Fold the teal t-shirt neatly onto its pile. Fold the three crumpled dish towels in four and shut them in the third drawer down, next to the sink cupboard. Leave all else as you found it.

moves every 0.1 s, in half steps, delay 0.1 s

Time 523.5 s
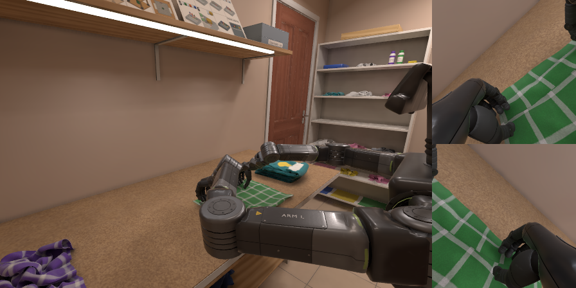C514 R533610484492599507425489565022t516529624i521565625m504566625r487565622l473567609e635568473 L497610448493599509562511422021t515471624i521436625m504435625r488435622l472433610e506568345

R502516499t499500500i500501500m500500501 L502516499t500499500i500501500m500501500
R501516498t500506499i500497500m500498500 L500516500t500496499i500503499m500502500
R501512498t500499500i500499500 L502512501t501491497i500505498m500504499
Rt500502500r500496500l500496500 L502504499t500503501i500498501m500500501
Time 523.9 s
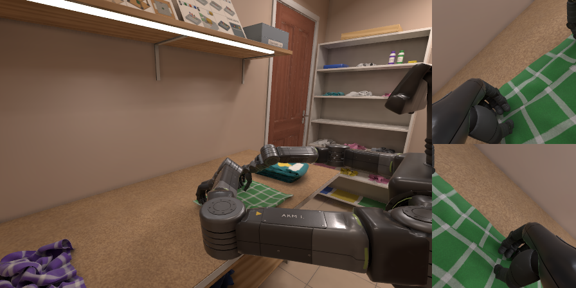C514 R533614484493600507425490566018t515532624i521564625m504566625r487565622l473567609e635569472 L497614447493599508562510422013t516466623i521439624m504436625r488436622l472434610e506569345

Rt501507498i500496499m500497499r500495500l500495500 Lm500499501
Rt500498500i501500500m500500501r500498500l500498500
Rt500501500i500498500m500499500r500498500l500498500
Rt499494502i500502501r500504500l500504500 Lt499503501
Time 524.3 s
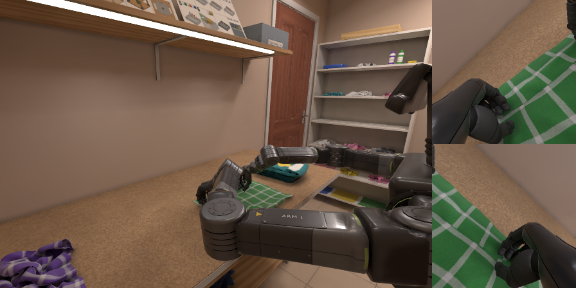C514 R533614484493599507425490566014t515534623i521562625m504565625r487561622l473563609e635570472 L497614447493599508562511422017t515468624i521437626m504436625r488436622l472434610e506569345

Rm500499500 Lt499503501
R500498500t500494500i500504500m500503500r500506500l500506500 L500498500t499506501i500497500m500497500r500497500l500497500
R498498501498500499500t500494500 L499500502499500498500t500507500
R497498503t500492500i500504500m500504500r500504500l500504500 L497500503497500497500t500509500i500496500m500496500r500496500l500496499
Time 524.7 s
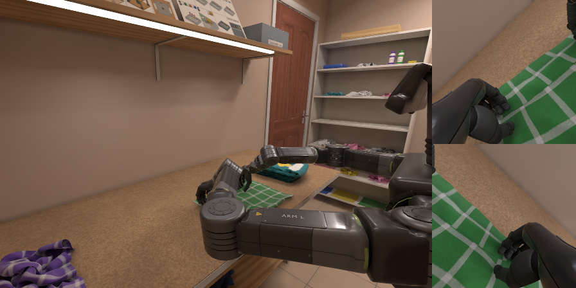C514 R533614484493600507425490566020t515530624i521565625m504565625r487566622l473568609e635570472 L497614448494599508562510422021t515470624i521435626m504435625r488434622l472432610e506569345

R497498503499500498500t500492500i500504500m500503500r500503500l500503500 L497500503t500509500i500496500m500497500r500497500l500497500
R497498503499500498500t500491500i500505500m500505500r500505500l500505500 L497498503498500499500t500510500i500496500m500496500r500496500l500496500
R497498503499500498500t500492501i500504500 L499498504498500499500t500510500i500496500m500496500r500496500l500496500
R498498501t500491500i500505500m500505500r500505500l500505500 L499498504498500499500t500510500i500495500m500495500r500495500l500495500
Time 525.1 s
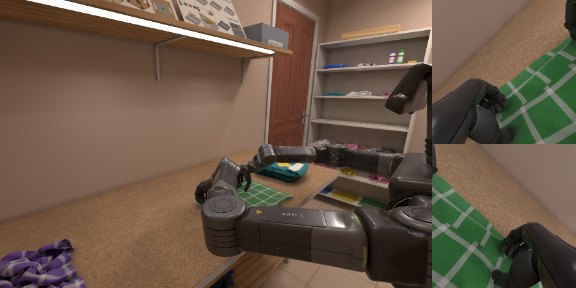C514 R532614485494600505425492566034t515521624i521570625m504570625r487571622l473573609e633569472 L496614449495600506562508422033t515479624i521430626m504430625r488429622l472428609e507569347

R497498503498500499500t500493500 L497498503t500508500m500496500r500496500l500496500
R497498503498500499500t500492500i500505500m500505500r500505500l500505500 L497498503499500498500t500509500i500495500m500494500r500495500l500495500
R497498503t501494500m500505500 L497500503m500494500
R497498503501500498500t501493500i500505500m500506500r500505500l500505500 L497498503t500507500i500495500m500492500r500495500l500495500
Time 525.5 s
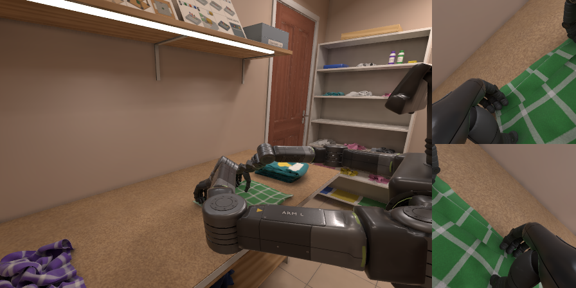C514 R531614486495600504425494566047t515513624i521576625m504576625r487576622l473579609e632569471 L495614450497600505562506422048t515488624i521424626m504424625r488424622l472422609e507568348

R497498503 L499498504m500496500
R496498501498500499500t500494500i500505500m500505500r500505500l500504500 L499498504t500506500i500495500m500496500r500495500l501495500
R498498501l500504500 L497498503498500499500
R498498501 L499498504l500498500
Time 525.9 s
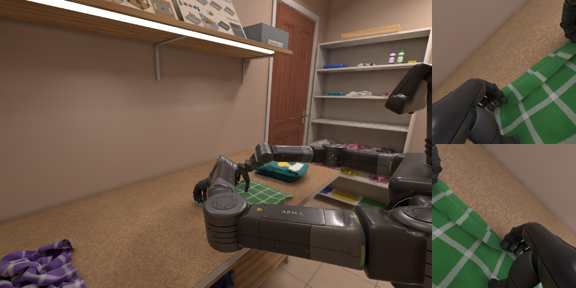C514 R530614487496600503425495566059t515507624i521581625m504582625r487582622l473584609e630569470 L494614451497600504562505422059t515493624i521419626m504418625r488418622l473416609e508568350

Rt500502500l500501500 Lt500501501r500499500
Rt500504500 Lt500499501
Rt500506500i500498500m500499500r500496500l500495500 L501498498t501494501i500501500m500501500r500504500l500504500
Rt500510500i500495500m500498500r500494500l500493500 Lt501489500i500504500m500502500r500506500l500506500
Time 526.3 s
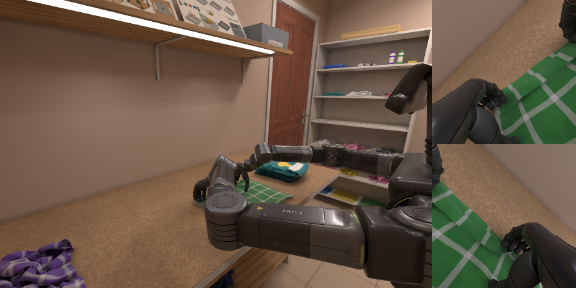C514 R530614487496600503425495566060t515508624i521582625m504583625r487583622l473585609e630569470 L494614451497600503562504422062t515494625i521418626m504417625r488417622l472415610e508568351

Rt500509500i500495500m500497500 Lt501483498i500507499m500504499
Rt500506500i500496500m500497500r500496500l500496500 Lt501482498i500508499m500504499
Ri500497500m500497500r500496500l500496500 Li500507499m500506499r500505500l500504500
Rt500501500m500497500r500495500l500496500 Lt500496500m500506500r500507500l500507500
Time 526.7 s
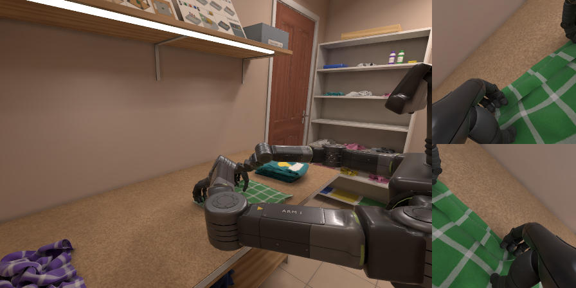C514 R530614487496600503425495566047t515516624i521577625m504580625r487577622l473579609e630569470 L494614451497600503562504422041t516478623i521424625m504421624r488422622l472421609e508568351

Ri500498500m500497500l500497500 Li500503500r500507500l500507500
Rr500497500l500497500 Lt499502501m500504501r500505500l500506500
Lt499502501r500504500
Ri500499500m500499500r500498500 Lt500502500r500503500l500503500
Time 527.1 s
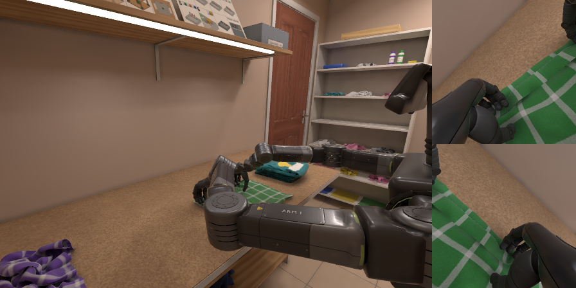C514 R530614487496600503425495566044t515517624i521575625m504577625r487571622l473573609e630569470 L494614451497600504562505422032t515475624i521429625m504427625r488431622l472429610e508568351

Rl500499500 Li500501500m500502500r500503500l500503500
hold
Rm500499500l500499500 Lt500502501
R503494497505498505500r500499500 L505492497507502504500i500500501
R504488495511494512500 L507488496514506510500
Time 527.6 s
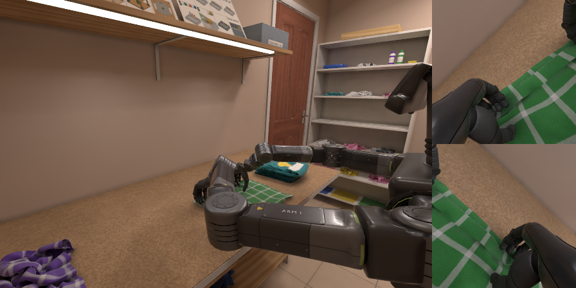C514 R530614487496600503425495566043t515517624i521574625m504576625r487570622l473572609e630569470 L494614451497600504562505422032t515477624i521430625m504429625r488434622l472433610e508568351

R505484491514494516500i500499500l500499500 L508484494517506513500i500501500m500501500r500501500l500501500
R505484491514492516500t500499500i500503500m500502500r500509500l500508500 L507484496517508513500t500499500r500502500
R496490491511486513500t500496500i500507500m500506500r500511500l500512500 L507488506514514510500t500501500i500499500m500499500r500498500l500498500
R488496490505478510500t500499500i500503500m500502500r500507500l500506500e511502505 L508496517510522507500t500500499m500499500r500496500l500496500
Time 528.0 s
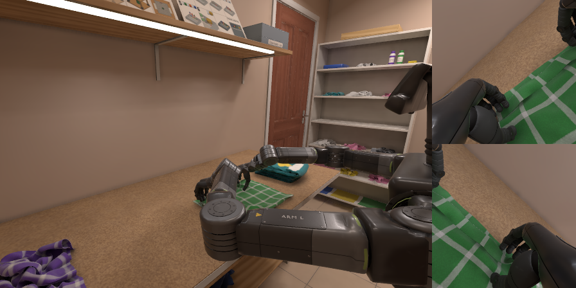C514 R530612486486598512423481561043t515517624i521574625m504576625r487571622l473574609e635570472 L495612451489598515558519420032t515478625i521431625m504430625r488435622l472433610e506570345

R482500489504472509500t500499500i500501500m500501500l500502500e508502502 L508500523509528505500t500506500i500493500m500493500r500489500l500488500e499502498
R482498489504470509500t500502500i500498500m500499500r500498500l500499500 L508500523508530502500t500501500i500498500m500498500r500494500l500494500
R482496489504470509500t500503500i500499500l500498500 L510496524510530503500t500503500i500496500m500496500r500493500l500494499
R482500489504472507500t500508500i500497500m500499500 L510500522509528505500
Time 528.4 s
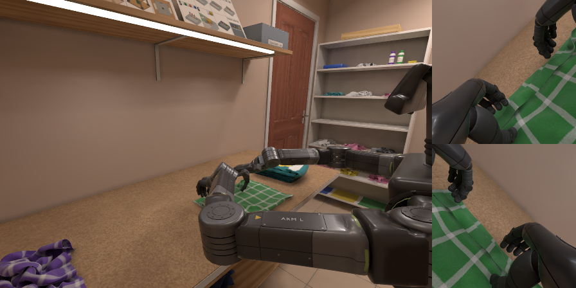C514 R526611484476596512415473545048t515516624i521578625m504579625r487578622l473581609e637571473 L496611456489596524540526412040t515481624i521426625m504426625r488427622l472424610e506570344

R481502494503480505500t499500500i500499500m500500501 L504502522505518504500t500502500
R480502503t500499500m500498500 L496502522502508501500l500499500
R480502511t500497500m500498500 L491500523
R482498513 L488498519
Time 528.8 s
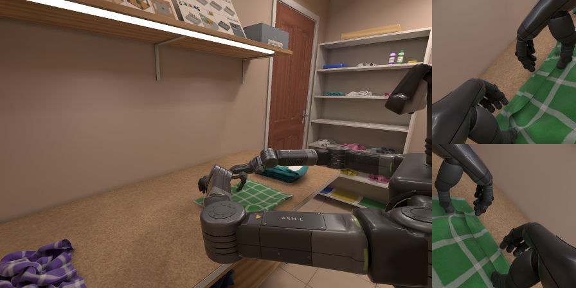C514 R522612483471595510410470531043t515519624i521576625m504578625r487577622l473579609e636572473 L497612461491595529527531409043t515482624i521424625m504424625r488423622l472422609e507571346

R481496515 L488498521
R481498515 L486498521
R482498513 L486498521
R484496514 L486498521
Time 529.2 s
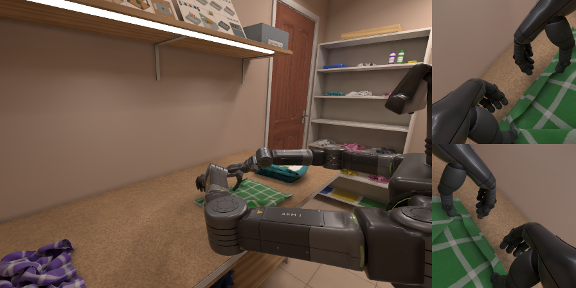C514 R516612487471595510410470531044t515517624i521576625m504576625r487577622l473579609e631572471 L494612466491595529527530409044t515483624i521424625m504424625r488423622l472421609e509571351

R481498515 L488498521t499500500
R481498515 L488498521
R489498509 L492498514
hold
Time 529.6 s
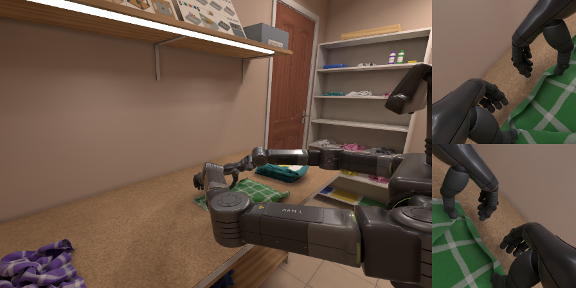C514 R512612490472595510410470532044t515517624i521576625m504576625r487577622l473579609e626571468 L490612471491595529527530409044t515483624i521424625m504424625r488423622l472421609e511571357

Lt500499500
hold
R502496499
R502488499500502500500t499501501e498488499 L500498500494500498500
R504476499501504498500 L499498502487500496500
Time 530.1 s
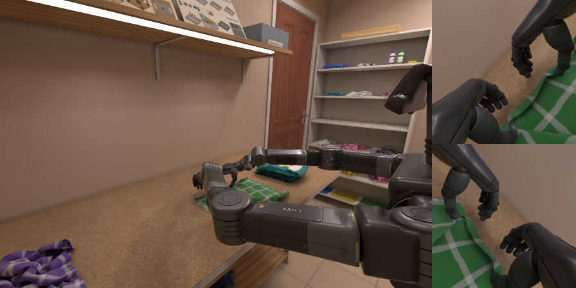C514 R512612491471595510410470532044t515517624i521576625m504576625r487577622l473579609e625571468 L490612472491595529527531409044t515483624i521424625m504424625r488423622l472421609e512571358

R506468500499506498500 L501496502481500494500
R508470500499506498500 L501494502481500494500t499498500i500502500m500501500r500502500l500503500
R510474503499508496500t500500499 L502494501487500496500t500497500r500506500l500506500
R512482501497508495500 Lt500499500i500501500r500501500l500502500
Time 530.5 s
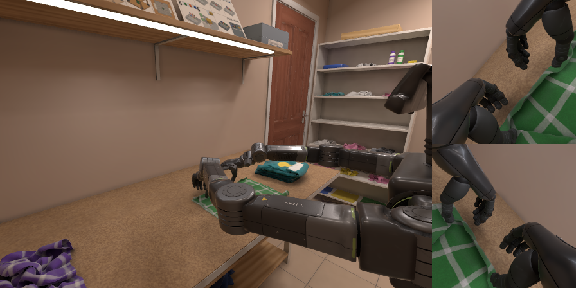C514 R512607491473596510411471535043t515518625i521576625m504576625r487577622l473579609e626567468 L489612472495598517528518406043t515482624i521425625m504424625r488424622l472422609e515568364

R516488502497510495500 L501498496498500499500i500501500m500502500r500503500l500503500
R522488510497512495500 L503498497498500499500t500496500i500502500m500501500r500503500l500503500
R530490517497512495500 Lt500499500i500501500r500501500l500502500
R538490521496512493500 L502498499498500499500t500495500i500505500m500505500r500505500l500504500
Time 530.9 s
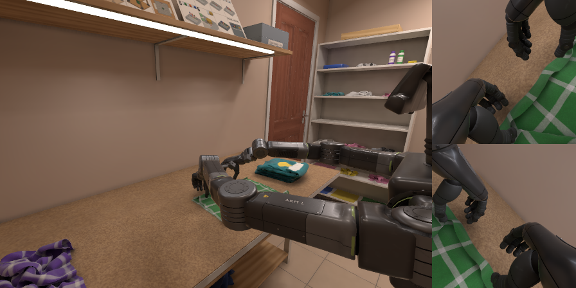C514 R516604493478597510413476543043t515518624i521576625m504576625r487577622l473579609e627565469 L490612472496599514528514405039t515480624i521427625m504426625r488428622l472427609e516567366

R543492525496512493500 Lt500495500r500505500l500504500
R543492525496512493500 L503498497498500499500i500505500m500506500r500505500l500505500
R544494527496514493500 Lt500495500i500505500m500505500r500504500l500504500
R542494529498514493500e518488509 L503498497498500501500t500495500i500505500m500505500r500505500l500505500
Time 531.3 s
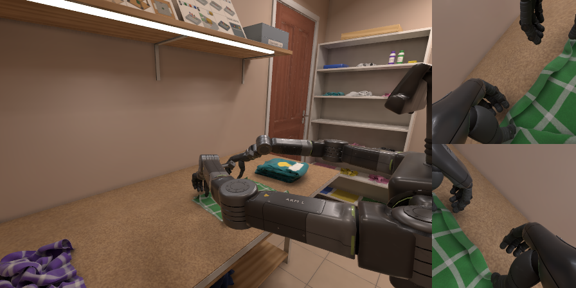C514 R525603498484598509416481551043t515518624i521576625m504576625r487577622l473579609e632564472 L490613472497599512528513405028t515475624i521432625m504431625r488434622l472432609e516567366

R536496527497512495500e515488506 Lt500495500i500505500m500505500r500505500l500504500e504494507
R530498525497512495500 L502500499498500499500t500495500i500505500m500505500r500505500l500504500
R527500522497510495500 Lt500495500i500505500m500505500r500504500l500504500
R526502520497510495500 L501502496498500499500t500495500i500505500m500505500r500504500l500504500
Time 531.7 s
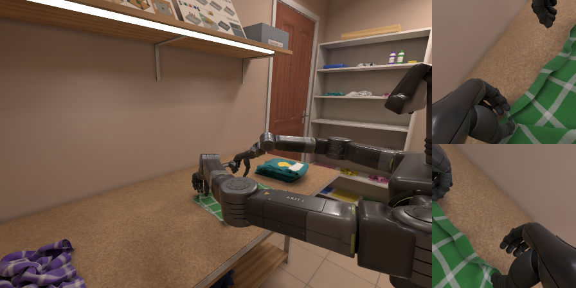C514 R532603504489599508421486560043t515518624i521576625m504576625r487577622l473579609e636561473 L490613472496599511528511405016t515469625i521438625m504437625r488440622l472437609e517566367

R524502519497510497500 Lt500495500i500504500m500505500
R520502516497510497500 Lt500495498i500503499m500501499r500505500l500505500
R518504516497508497500 Lt500490497i500506498m500502499r500505500l500505500
R517504513499508498500 Lt501486495i500508498m500503499l501505500
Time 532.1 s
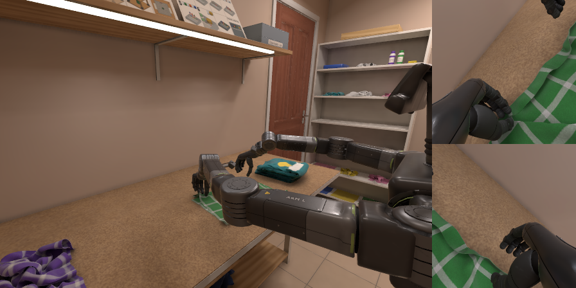C514 R537604509492599507425489565043t515518624i521576625m504576625r487577622l473579609e638561474 L490613471497599510528510405006t516464625i521443626m504443625r488443622l472441609e517566367

R512502510 Li500506498
Lr500501500
Li499505498m500501500r500501500
hold
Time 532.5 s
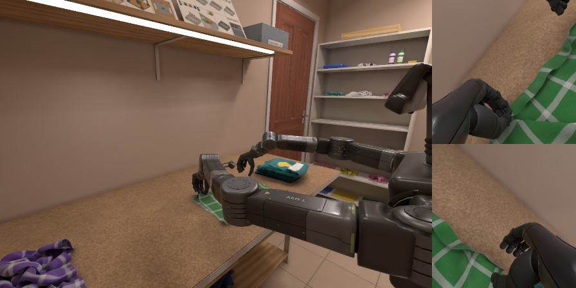C514 R540605511493600506428491568043t515518624i521576625m504576625r487577622l473579609e639562474 L490613472497599510528510405000t515456622i521446625m504446624r488449622l473447609e517566367

hold
Lt501493498m500501500
R501498496 L503496497
L504496495i500506498r500501500
R501498496 Lt501493497m500501499l500501500
Li500507498
Lt501493497
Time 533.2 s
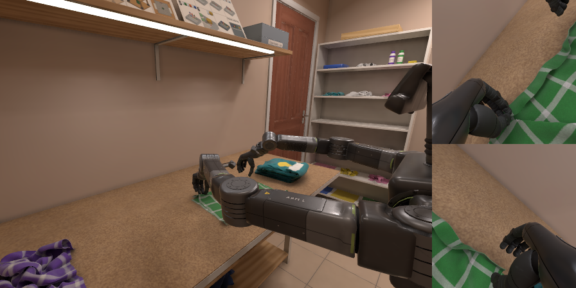C514 R540605511493600506428491568043t515518624i521576625m504576625r487577622l473579609e639562474 L490613471497599510528510405000t515455622i521446625m504447624r488449622l473447609e517566367

Lm500501500
L503490497500498500500i499506498
L504474493504496501500t501498500i499503499m500499501r500498500l499497500
L503464488506494502500t500507502i500496500m500495501r500492500l499492500
L504470485508492502500t500511502i500494500m500493501r500490500l500491500
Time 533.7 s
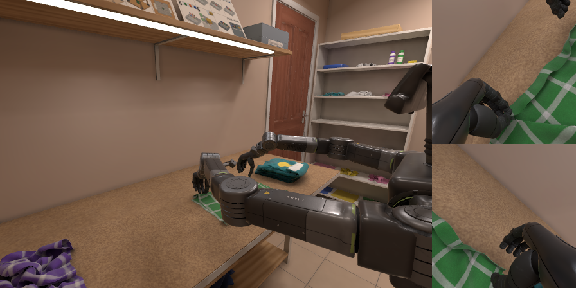C514 R540605511493600506428491568043t515518624i521576625m504576625r487577622l473579609e639562474 L490611471496599511530511405000t515456622i521446625m504447624r488449622l473447609e516565366

L510482480508488502500t500509501r500493500l500494500
L515490471507486504500t500508500i500494500m500495500r500494500l500494500
L519492462509486505500t500504500m500497500
L525494451511484505500t500506500i500494500m500494500r500494500l500494500e474496445
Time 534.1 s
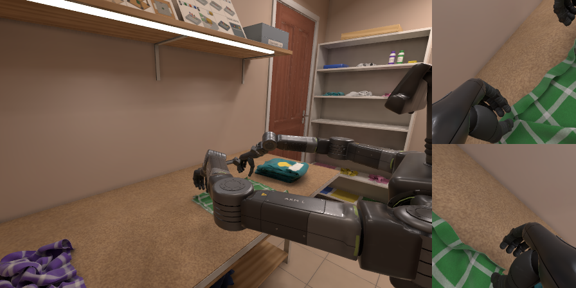C514 R540605511493600506428491568043t515518624i521576625m504576625r487577622l473579609e639562474 L492607467493598516537518409011t515466624i521440625m504440625r488439622l472438609e511563358

L529496444511482505500m500496500r500496500e477498443
L531496442511482505500t500507500i500494500m500494500r500494500l500494500e481504449
L532500445510482503500t500504500
L531502449510484503500t500506500i500495500m500494500r500495500l500494500
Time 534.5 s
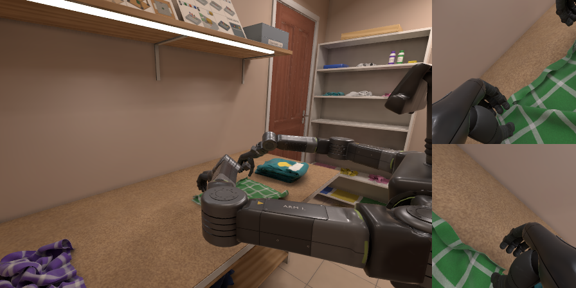C514 R540605511493600506428491568043t515518624i521576625m504576625r487577622l473579609e639562474 L497606456486596523547527416024t515473624i521434625m504434625r488433622l472431609e506563345

L530502454507486504500i500496500m500496500r500496500
L529508458505488504500t500505500i500496500m500496500r500496500l500496500
L525510463505490504500t500504500i500496500m500497500r500496500l500496500
L524512467505492504500m500497500
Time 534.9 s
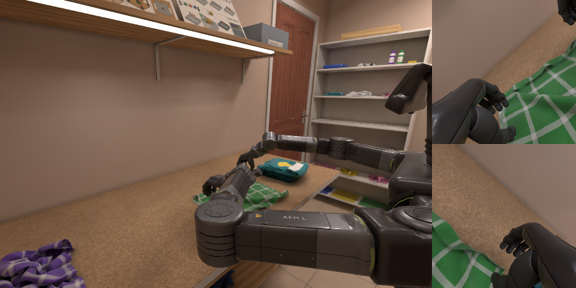C514 R540605511493600506428491568043t515518624i521576625m504576625r487577622l473579609e638562474 L503607446480594528555534424036t515479624i521428625m504428625r488427622l472425609e504567337

L520512473503494503500e499508489
L513514485501496502500
L506512493
L503512497
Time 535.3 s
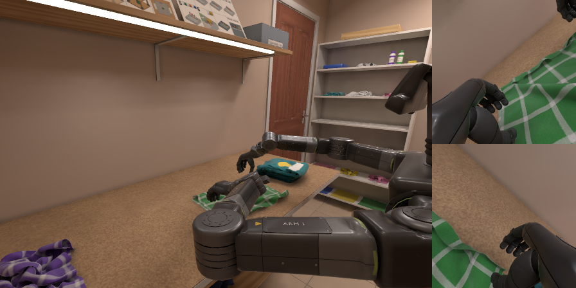C514 R540605511493600506428491568043t515518624i521576625m504576625r487577622l473579609e638562474 L507610441476593530558538428041t515481624i521425625m504425625r487424622l472422609e504569334

L506508493
L513504485
L519500478
L521498479
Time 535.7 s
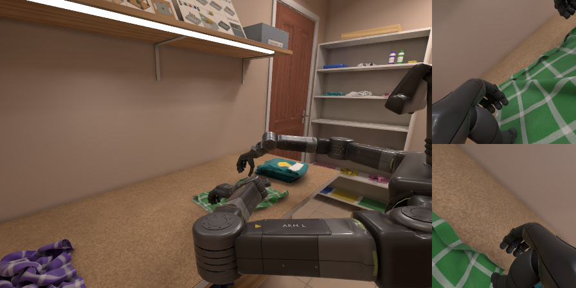C514 R540605511493600506427491568043t515518624i521576625m504576625r487577622l473579609e638562474 L508612439476593529558538428041t515481624i521425625m504425625r487424622l472422609e504571333

L521498479t501501501
L521498479
L521498477
L521498477e498496491
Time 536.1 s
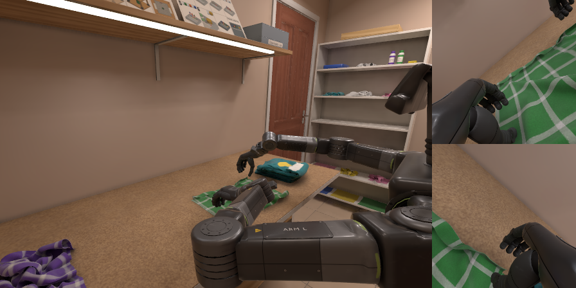C514 R540605511493600506428491568043t515518624i521576625m504576625r487577622l473579609e638562474 L512612435476593530558538428041t515481624i521425625m504425625r487424622l472422609e504571331

L521498479
L521498479t500502500
L521498477
L519498476
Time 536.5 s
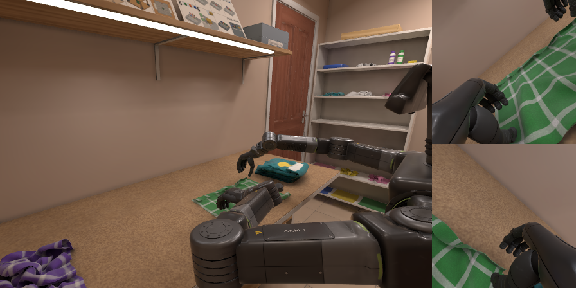C514 R540605511493600506428491568043t515518624i521576625m504576625r487577622l473579609e638562474 L517612430476593529558538428041t515481625i521425625m504425625r487424622l472422609e503571328

L518500482
L511500491t500502500
hold
hold
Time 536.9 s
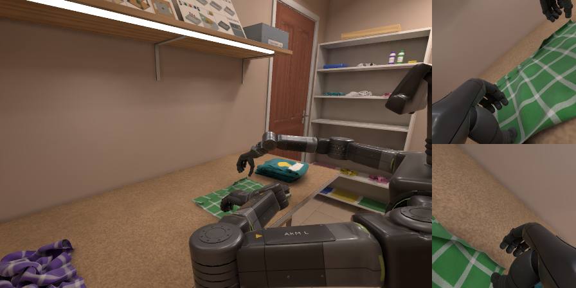C514 R540605511493600506428491568043t515518624i521576625m504576625r487577622l473579609e638562474 L520612426476593529558538428041t515481624i521425625m504425625r487424622l472422609e503572327

hold
hold
R515494484r500499500l500499500 L500488500497500497500m500501500
R527490470 L498478501495500496500t500501500m500500501r500502500l500502500
R535486464t501504500i500497500m500499500 L499472502495500496500m500501500r500501500l500501500
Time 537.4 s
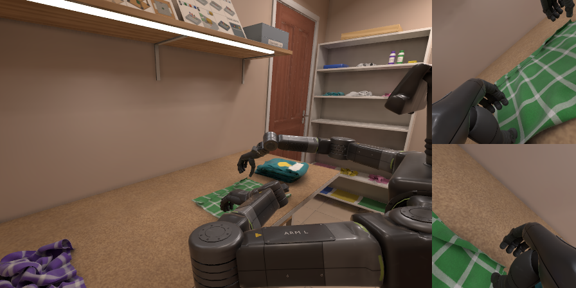C514 R542604509493600506428491568043t515518624i521576625m504576625r487576622l473578609e640562475 L520611426478594528559535427042t515482624i521425625m504425625r487424622l472422609e503571327

R538488461t500502500i500498500m500498500r500498500l500499500e538490511 L500472500493500494500r500501500l500501500
R540490455t501503500i500498500m500499500e539488509 L498476499491500493500t500495499i500502500m500502499r500505500l500505500e498476506
R543492450499500498500t500500501m500498500 L498482499491500493500t500498500m500501500r500501500l500501500e498476506
R549496445t500503500i500498500m500499500l500499500 L501490496491500493500t500496500m500501500r500499500l500499500
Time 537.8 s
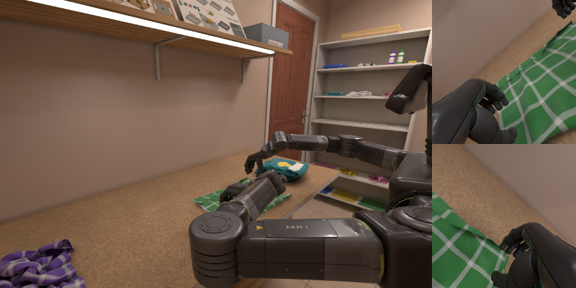C514 R550602500493600507428490568039t515521624i521574625m504575625r487575622l473577609e649560477 L519606427482596523560529425038t515479624i521426625m504426625r488428622l472426609e503567328

R553500440t499500500i500499500m500498500r500499500 L502496492490500493500t500500501r500498500l500498500
R554498436499502498500t500500499m500499500l500498500 L504496487490500493500t500497500i500502500m500501500
R557498433497502497500m500501500r500499500 L506496481490500491500t499500500i500499500m500499500r500501500l500501500
R554500434t501500500i500499500m500499500e535494502 L509498477490500491500t500501500i500500501m500501500
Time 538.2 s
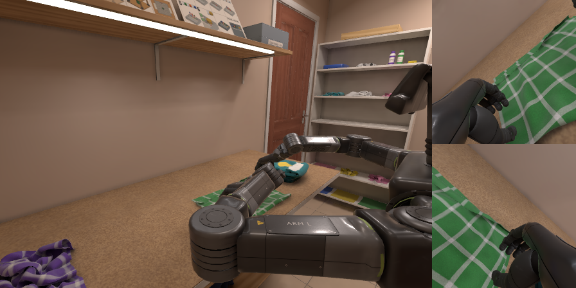C514 R559602488494600506428491569036t515521624i521573625m504573625r487574622l473576609e659560479 L520605425487598516561521424036t515478625i521427625m504427625r487426622l472424609e503564328

R551500438497500497500t500501501r500499500l500499500 L509498477490500493500t500501500i500501500
R545500444t500503500i500498500m500499500 L506498479491500493500
R541502451t500501500i500499500m500499500l500499500 L505498483491500493500m500499500r500501500l500501500
R535504458499502498500r500499500 L504500487491500493500m500501500
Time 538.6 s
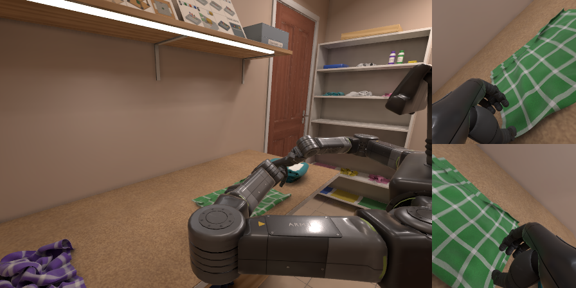C514 R572603474495600505428493569034t515523624i521571625m504572625r488573622l473575609e667560479 L522605420493599508562511422035t515478624i521429625m504428625r488427622l472425609e502563326

R529508465 L503502490493500494500
R525520470 L500510494
R519530476498500499500 L499516496
R512520487 L501510496
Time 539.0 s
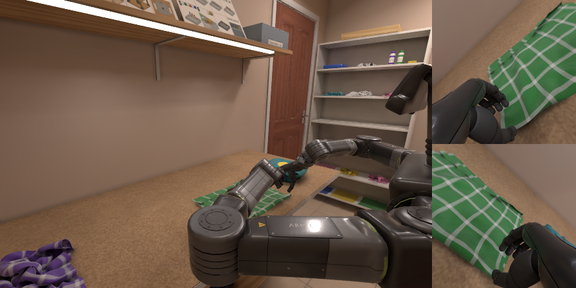C514 R577605467496600504429494570034t515522624i521571625m504572625r488572622l473574609e670561479 L522607418497600504562505422034t515478624i521429625m504429625r488428622l472426609e502563326

hold
R501498498
hold
R501498498
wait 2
L500500500
hold
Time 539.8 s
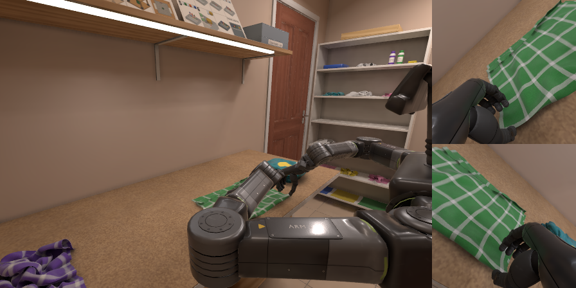C514 R579608466496600504429495570034t515522624i521571625m504572625r488572622l473574609e671563479 L522608418497600504562505422034t515478624i521429625m504429625r488428622l472426609e502563325

hold
hold
R502504499 L502504499
R502514499 L502512499
R502520499e501504498 L501520496
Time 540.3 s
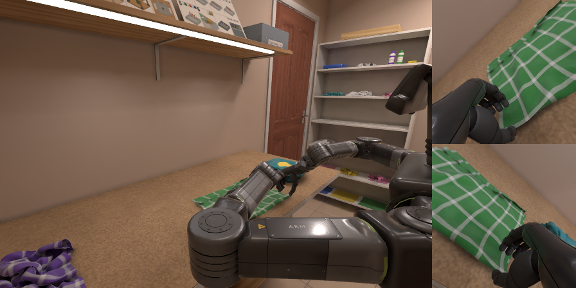C514 R579609466496600504429495570034t515522624i521571625m504572625r488572622l473574609e671563479 L522609418497600504562505422034t515478624i521429625m504429625r488428622l472426609e502564325

R502522499e501504498 L499522496
R502520499 L501520496500500500500
R502518499 L501518496
R500508500
